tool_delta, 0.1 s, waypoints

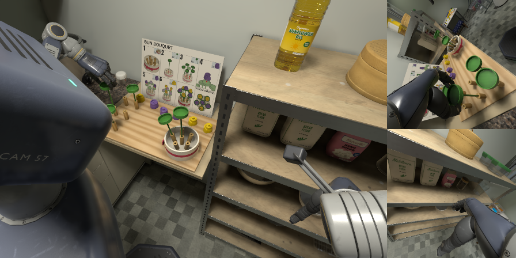R 274 413 180, -3 99 17, 86 -7 51, 96, tips 15 -12 123, 21 106 124, 4 106 125, -13 107 122, -28 104 102. L -363 505 739, 13 95 28, -92 1 39, 51, tips 15 -13 124, 24 -79 126, 7 -79 125, -9 -40 58, -21 -40 53. Base. Camera 699, 2 72 69, 100 -3 0

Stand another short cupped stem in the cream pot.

R499500500500500500500t500500500 L496500490499500500485t501488499i499506499m500506499r499499498l500499499 B500500500
